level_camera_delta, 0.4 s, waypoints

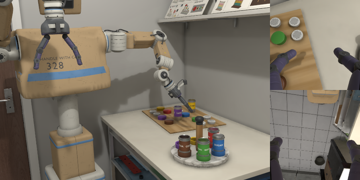R -265 99 962, 0 100 0, 88 0 48, 126, tips 0 -74 146, 0 74 147. L 274 428 1498, 61 79 4, 7 0 -100, 76, tips 0 46 146, 0 -46 147. Base. Camera 568, -1 21 98, 100 4 0

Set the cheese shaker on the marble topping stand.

R501500500500500500500 L524499596499479502501t500501500i500499500 B500500500
